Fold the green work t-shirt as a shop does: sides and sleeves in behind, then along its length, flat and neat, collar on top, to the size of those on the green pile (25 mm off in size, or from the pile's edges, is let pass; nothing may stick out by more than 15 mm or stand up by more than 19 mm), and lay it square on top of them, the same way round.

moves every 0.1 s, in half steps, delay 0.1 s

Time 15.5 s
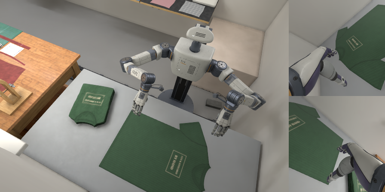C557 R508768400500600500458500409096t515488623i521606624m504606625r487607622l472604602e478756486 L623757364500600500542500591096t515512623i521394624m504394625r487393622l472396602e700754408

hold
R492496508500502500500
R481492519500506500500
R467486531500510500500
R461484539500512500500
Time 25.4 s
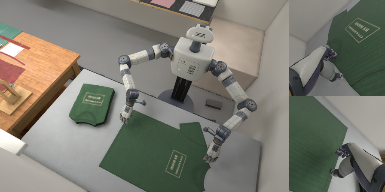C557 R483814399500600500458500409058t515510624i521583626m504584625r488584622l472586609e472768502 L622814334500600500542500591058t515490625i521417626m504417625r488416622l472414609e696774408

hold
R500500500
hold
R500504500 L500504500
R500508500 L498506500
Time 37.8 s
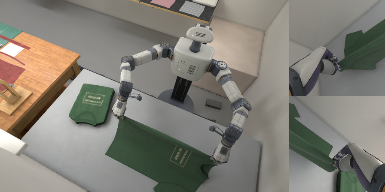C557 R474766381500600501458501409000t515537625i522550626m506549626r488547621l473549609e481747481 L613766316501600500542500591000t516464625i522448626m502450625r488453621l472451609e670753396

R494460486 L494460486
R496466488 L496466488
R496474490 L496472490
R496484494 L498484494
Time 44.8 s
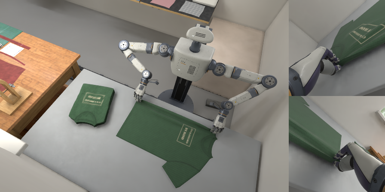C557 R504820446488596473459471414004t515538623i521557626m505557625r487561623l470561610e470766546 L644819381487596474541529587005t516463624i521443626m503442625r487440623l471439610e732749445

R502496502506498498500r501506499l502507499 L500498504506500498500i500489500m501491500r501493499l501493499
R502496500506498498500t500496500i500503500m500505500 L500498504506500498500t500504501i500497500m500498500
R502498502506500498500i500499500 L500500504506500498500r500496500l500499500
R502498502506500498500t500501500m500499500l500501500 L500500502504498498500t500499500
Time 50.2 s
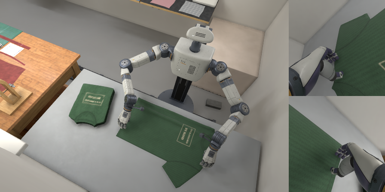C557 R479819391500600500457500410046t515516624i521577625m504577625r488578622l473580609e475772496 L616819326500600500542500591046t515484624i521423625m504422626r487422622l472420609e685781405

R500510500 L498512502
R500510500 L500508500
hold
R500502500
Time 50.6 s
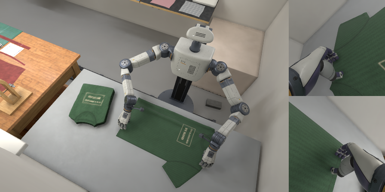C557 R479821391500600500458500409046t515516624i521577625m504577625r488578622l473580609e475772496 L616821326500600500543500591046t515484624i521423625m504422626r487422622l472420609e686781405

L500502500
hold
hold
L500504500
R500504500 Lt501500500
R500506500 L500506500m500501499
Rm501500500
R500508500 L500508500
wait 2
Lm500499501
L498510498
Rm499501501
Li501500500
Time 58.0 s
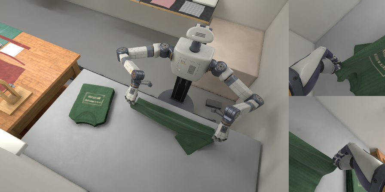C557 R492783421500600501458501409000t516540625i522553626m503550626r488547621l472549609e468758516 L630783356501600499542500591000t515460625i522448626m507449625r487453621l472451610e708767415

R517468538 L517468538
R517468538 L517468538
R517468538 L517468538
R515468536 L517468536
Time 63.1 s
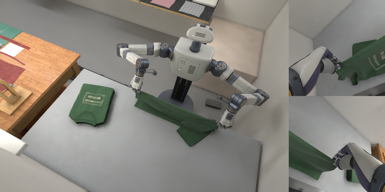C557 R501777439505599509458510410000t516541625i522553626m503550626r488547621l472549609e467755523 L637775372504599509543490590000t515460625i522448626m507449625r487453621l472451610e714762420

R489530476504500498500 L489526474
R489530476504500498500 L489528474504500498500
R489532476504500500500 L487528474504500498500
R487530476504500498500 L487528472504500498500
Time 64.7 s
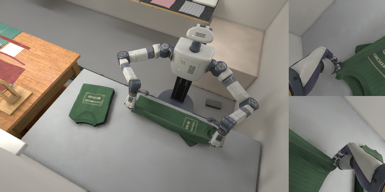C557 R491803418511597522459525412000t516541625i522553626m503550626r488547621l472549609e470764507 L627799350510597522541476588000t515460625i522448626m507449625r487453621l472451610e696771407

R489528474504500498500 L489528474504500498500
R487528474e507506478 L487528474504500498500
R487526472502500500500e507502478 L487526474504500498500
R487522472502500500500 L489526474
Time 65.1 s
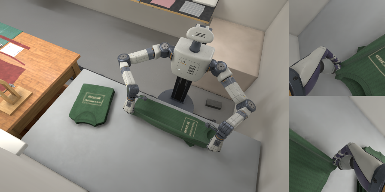C557 R489809413512596525459528413000t516541625i522553626m503550626r488547621l472549609e472765502 L625805345511596524541473587000t515460625i522448626m507449625r487453621l472451610e690773405

R489520472 L489526476502500498500
R487520472502500498500 L491526476
R487520472 L489526478502500500500
R487518474502500500500 L489524478
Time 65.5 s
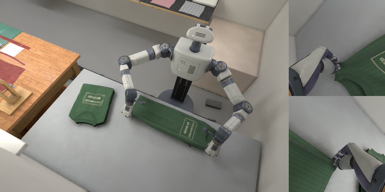C557 R486813407513595527460530413000t516541625i522553626m503550626r488547621l472549609e474767497 L623810340512596526541471587000t515460625i522448626m507449625r487453621l472451610e685775403

R489518474502500500500 L489524478502500498500
R487516474 L491522478
R487516476 L489520478
R489512476 L491518480500500500500
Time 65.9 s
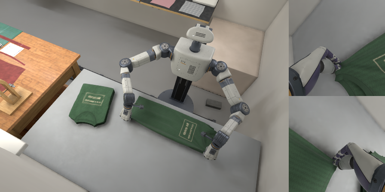C557 R483817402514595528460531414000t516541625i522553626m503550626r488547621l472549609e476768492 L620815336513595528541470586000t515459625i522448626m507449625r487453621l472451610e680776402

R489510476 L489516482
R489510478 L491516482
R489510478 L491514482
R491508482 L493512482
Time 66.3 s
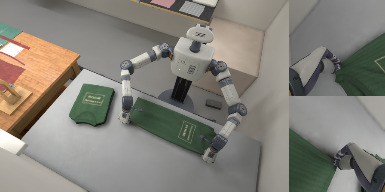C557 R481819397514595528460531414000t516541625i522553626m503550626r488547621l472549609e478769488 L618818332513595528541469586000t515459625i522448626m507449626r487453621l472451610e676776400

R496504488 L496508488
L498504496
hold
hold
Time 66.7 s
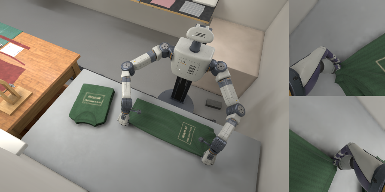C557 R481820395514595527460531414000t516541625i522553626m503550626r488547621l472549609e479769486 L618820330513595528541469586000t515459625i522448626m507449626r487453621l472451610e674777400

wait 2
R498502498 L498502498
L496502496
R496502496 L494500494
R496500494 L494500494502500500500
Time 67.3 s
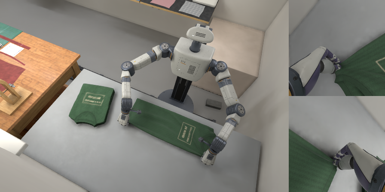C557 R480820395514595527460531414000t516541625i522553626m503550626r488547621l472549609e479769486 L617820330513595528541470586000t515459625i522448626m507449626r487453621l472451610e673776400

R494500494 L494502494
R496500494 L494502494
R494502494502500502500 L494500494
L494500494
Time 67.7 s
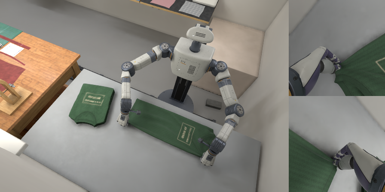C557 R479820394514595528460531414000t516541625i522553626m503550626r488547621l472549609e480769484 L616820329513595529541469586000t515459625i522448626m507449626r487453621l472451610e671776399

R496502496 L494500494
R496502496 L494500496
hold
hold
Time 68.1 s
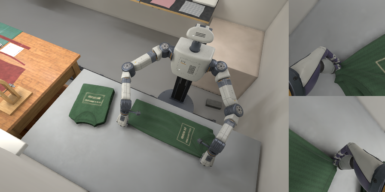C557 R478820393513595528459531414000t516541625i522553626m503550626r488547621l472549609e481769484 L615820328513595528541469586000t515459625i522448626m507449626r487453621l472451610e670776399

L500502498
hold
hold
L500500500
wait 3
R498500500498500500500i496475487r500501500 L500500498498498500500t505458475
R498500498t503530484i497484492m501494495r499506501l499505501 Lt503470485i498516493m498506496r500494501l499495500
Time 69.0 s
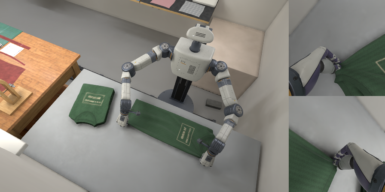C557 R478820393513595528459531414000t516541625i522553626m503550626r488547621l472549609e480769484 L615820328513595528541469586000t515459625i522448626m507449626r487453621l472451610e670776399

R498500498496500500500t501505496i499504499m501509499r500511501l499513501 L500500498496500502500t501495496i499498499m498492499r500489501l499486501
R500500496496500502500t500485500i500510499m501514500r499520501l499519500 L498500498496500502500t499514500i499485500m498484500r500479501l500479500
R498498496494500502500t501482500i503515499m501518500r500517500l501517499 L498498498494500502500t499519500i497483499m499486499l500484500
R498498496494500502500t500480501i503515499m501514500 L498496496494500502500t500521501i497484498m499487500r500489499l501493499
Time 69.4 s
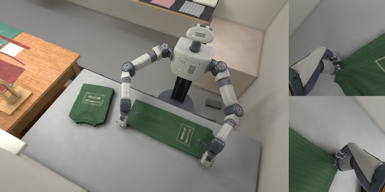C557 R478820393512596526459528413009t515536624i520560625m504560625r487562622l471564610e480769485 L615820327512596526540472587009t515464624i522440626m504438625r487438622l471435610e671776399

R498498498494500502500t500492500i501508500m500507500r501505499l501505499 L500498496494500502500t500509500i499494499m500494500r500495499l501496499
R500498498494500502500i500501500 L498498498494500502500t500501500m500498501
R500498498494500502500t500502500m500499500 L498500498494500502500r500499500
R500498498494500502500m500499500l500501500 L500498498496500502500
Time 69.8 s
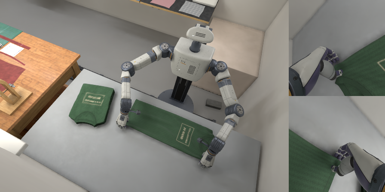C557 R478819392511597522459524412032t515523624i521570625m504570626r488569621l472571609e479770486 L614819327510597522541476588032t515477624i521430625m504430625r487430621l472429609e673777400

R498498498496500502500 L500498498496500502500
R498498498496500502500 L498496498496500502500
R500490500496500502500 L500490502496500502500
R502480504496500502500e492488510 L502480506494500502500
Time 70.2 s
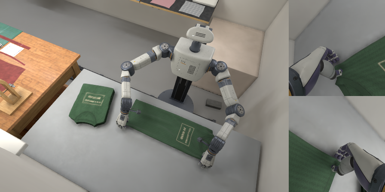C557 R478819391509598518459521411030t515524624i521569625m504569625r488570621l472572609e478770488 L614819326509598519541479589030t515476624i521430625m504431626r487430621l472428609e674777400

R502468506494500502500e488480514 L504470512494500502500
R502462508492500504500e488484514 L504464514492500504500
R502460508492500504500e489488520 L504458514492500504500
R502458508492500504500 L504456514492500504500e528484505
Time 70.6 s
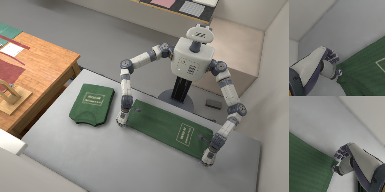C557 R478812393507599514458516411030t515524624i521569625m504569625r488570621l472572609e476766491 L615812328507599514541485590030t515476624i521430625m504431626r487430621l472428609e679776401

R502456508492500504500 L502456516492500504500
R502454510490500504500 L504456516492500504500
R504454510490500502500 L504454516492500504500
R504454510490500502500 L504454516492500504500
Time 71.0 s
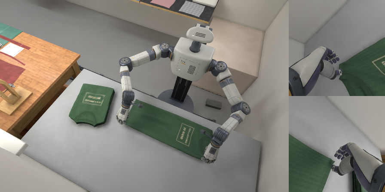C557 R478803394503600508458508410030t515524624i521569625m504569625r488570621l472572609e474764495 L615803331504600508542491590030t515476624i521430625m504431626r487430621l472428609e684773402

R504458508492500504500 L504458516492500504500
R502462508494500504500 L504462514492500504500
R502468506494500502500 L504468512494500504500
R502474504494500502500 L502474510494500502500
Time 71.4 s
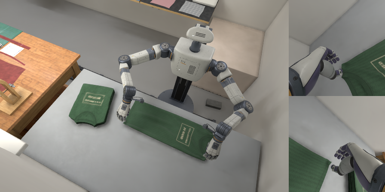C557 R479795396501600502457502410030t515524624i521569625m504569625r488570621l472572609e473762498 L616795334501600502542498591030t515476624i521430625m504431626r487430621l472428609e688772404

R500484502 L500486506
hold
hold
hold
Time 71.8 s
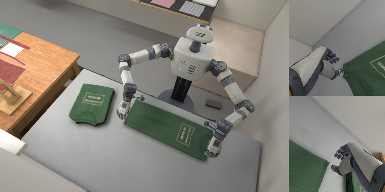C557 R479792396500600500457500410030t515524624i521569625m504569625r488570621l472572609e472761498 L616792335500600500542500591030t515476624i521430625m504431626r487430621l472428609e689771404

B500497500
B500489500
B500478500
B500466500
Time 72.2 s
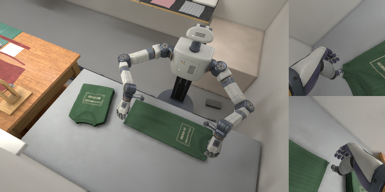C557 R477792397500600500457500409030t515524624i521569625m504569625r488570621l472572609e469761500 L614793336500600500542500591030t515476624i521430625m504431626r487430621l472428609e685771406

B500455499
B500445499
B500438500
B500435500
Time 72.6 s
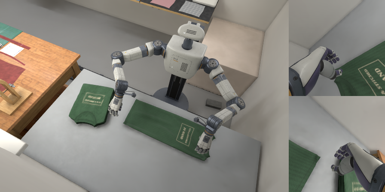C557 R459792406500600500457500410030t515524624i521569625m504569625r488570621l472572609e449761509 L596792344500600500542500591030t515476624i521430625m504431626r487430621l472428609e665771415

B499433500
B499433499
B500434500
B501439500
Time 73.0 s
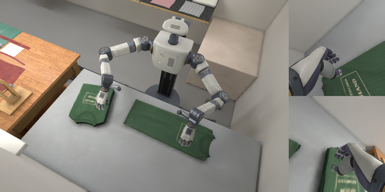C557 R433792418500600500457500410030t515524624i521569625m504569625r488570621l472572609e424761522 L570792357500600500542500591030t515476624i521430625m504431626r487430621l472428609e640771427

B500446500
B499455499
B500465499
B501476500
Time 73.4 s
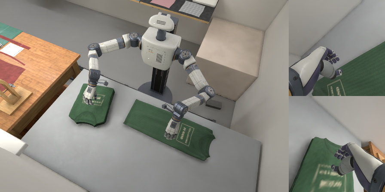C557 R413792428500600500457500410030t515524624i521569625m504569625r488570621l472572609e405761530 L550792366500600500542500591030t515476624i521430625m504431626r487430621l472428609e622771435

L502502496 B500489500
hold
hold
hold
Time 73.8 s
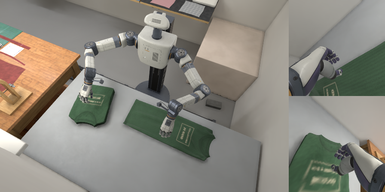C557 R409792429500600500457500410030t515524624i521569625m504569625r488570621l472572609e403761531 L546792367500600500542500591030t515476624i521430625m504431626r487430621l472428609e619771436

hold
hold
hold
hold
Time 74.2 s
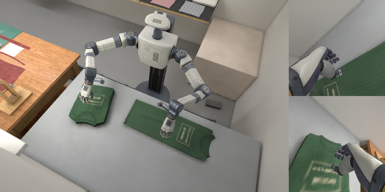C557 R409792429500600500457500410030t515524624i521569625m504569625r488570621l472572609e403761531 L546792367500600500542500591030t515476624i521430625m504431626r487430621l472428609e619771436

hold
hold
hold
B500500504
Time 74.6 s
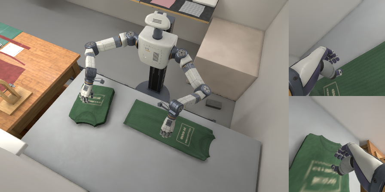C557 R409792429500600500457500410030t515524624i521569625m504569625r488570621l472572609e403761531 L546792367500600500542500591030t515476624i521430625m504431626r487430621l472428609e619771436

B500500512
B500500524
B500500535
B500500546
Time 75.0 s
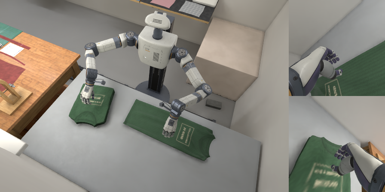C557 R415792423500600500461500408030t515524624i521569625m504569625r488570621l472572609e404761523 L555792368500600500538500593030t515476624i521430625m504431626r487430621l472428609e626771442

B500500555
B500500563
B500500570
B500500576
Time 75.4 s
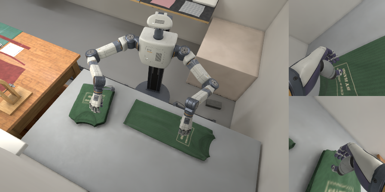C557 R438792404500600500477500403030t515524624i521569625m504569625r488570621l472572609e412761499 L585792373500600500522500598030t515476624i521430625m504431626r487430621l472428609e645771458

B500500579
B500500582
B500500581
B500500580
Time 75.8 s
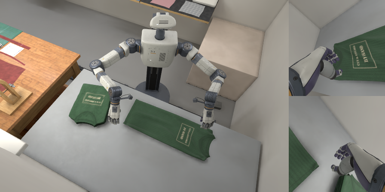C557 R475792384500600500500500400030t515524624i521569625m504569625r488570621l472572609e428761470 L626792388500600500499500600030t515476624i521430625m504431626r487430621l472428609e664771485

B500500577
B500500573
B500500567
B500500559
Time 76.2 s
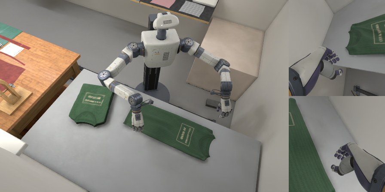C557 R514792374500600500522500403030t515524624i521569625m504569625r488570621l472572609e448761448 L660792410500600500477500597030t515476624i521430625m504431626r487430621l472428609e675771513

B500500549
B500500539
B500500528
B500500517
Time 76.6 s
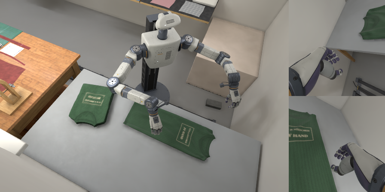C557 R538792372500600500535500406030t515524624i521569625m504569625r488570621l472572609e461761438 L678792428500600500464500593030t515476624i521430625m504431626r487430621l472428609e679771529

hold
hold
hold
hold
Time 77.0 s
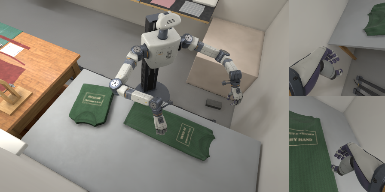C557 R542792372500600500537500407030t515524624i521569625m504569625r488570621l472572609e462761437 L680792430500600500462500593030t515476624i521430625m504431626r487430621l472428609e679771531

hold
R504500498500496500500t500497500i500503500m500503500r500503500l500503500 L472500495500498500500t500503500i500498500m500497500r500497500l500497500
R504500496500492500500t500486500i500514500m500514500r500513500l500514500 L442498490500494500500t500514500i500486500m500486500r500487500l500486500
R506502494500490498500r500514500 L418498484500492500500r500487500
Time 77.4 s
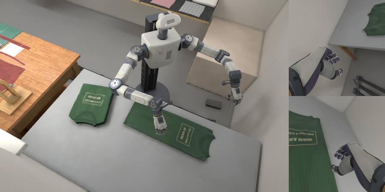C557 R542792372500600500539500408033t515523624i521571625m504571625r488571621l472574609e463761437 L677792430500600500461500592033t515477624i521429625m504429626r487429621l472427609e678772529

R506502494502488498500 L411498483500492502500i500490500r500490500l500490500
R508502494502486500500 L405500481498490502500
R510502494500486500500 L401502481498490502500
R510504494500484498500 L397502479500490500500
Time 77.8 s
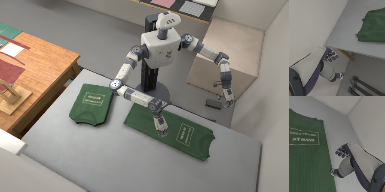C557 R543792370501600501547501412057t515511624i521583625m504583625r488584621l472586609e464762436 L658792426499600499455501589058t515489624i521417625m504417626r487416622l472414609e674774520

R508504494502484498500 L395502479500488500500e466502439
R508506492502482498500 L391504479500488502500e460502435
R508508492500482498500 L393506479498488502500e454504435
R510508494500482498500 L393508479498486502500e448504433
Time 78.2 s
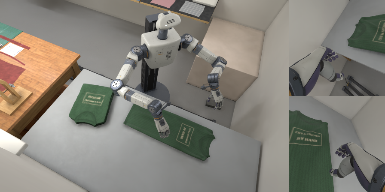C557 R545794369502600502557501418058t515510624i521583625m504583625r488584621l472586609e465763436 L637793422498600498448501585058t515490624i521417625m504417626r487416622l472414609e666775508

R510510494502480498500 L393508479500486502500e442506434
R508512492502480500500 L397510481500486502500e436510436
R508514492502480500500 L401512481498486502500e434508440
R508514494500480498500 L405516481498486502500e434506446
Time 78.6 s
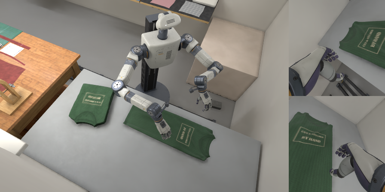C557 R547796368502600503568501427058t515510624i521583625m504583625r488584621l472586609e468764435 L615794418497600497439501580058t515490624i521417625m504417626r487416622l472414609e654776495

R508516496500480498500 L411516483500486502500e435502450
R508516496502480498500 L416518484500486502500e441488456
R508518494502480498500 L422518484498486500500e449472459
R506518494502480498500 L430520486498486500500e457462465
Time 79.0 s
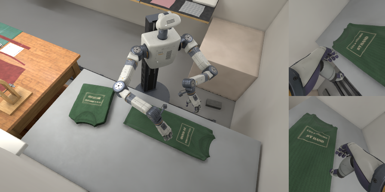C557 R549799367503600505578501437058t515510624i521583625m504583625r488584621l472586609e471766434 L597798415497600496432500573058t515490624i521417625m504417626r487416622l472414609e641774485

R506522496502480498500 L434522488498486502500e459462469
R504520496500482498500 L442522488498486502500e459466473
R504522496500482498500 L448522489498488502500e457474475
R504522498502482500500 L454524489500488502500e461480481
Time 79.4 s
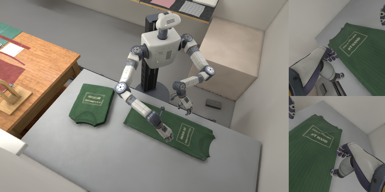C557 R550803365503600506586500448058t515510624i521583625m504583625r488584621l472586609e474768434 L584802412497600494425501566058t515490624i521417625m504417626r487416622l472414609e632767479

R504522498502484500500 L460522491500488502500e462484483
R502520496500484500500 L466522493500488502500e466490487
R504522498500484498500 L470522495498490502500e470494489
R504520498502486498500 L476522495498490500500e474490491
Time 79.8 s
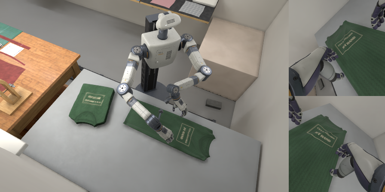C557 R550807365503600507591500459058t515510624i521583625m504583625r488584621l472586609e477770433 L576807410496600494419500559058t515490624i521417625m504417626r487416622l472414609e625765476

R502520498502488500500 L480522495498492500500e478490493
R500518498500488500500 L484520496500492502500e478496493
R500514500500490500500 L488516496500492502500e482496495
R500508500 L492510498
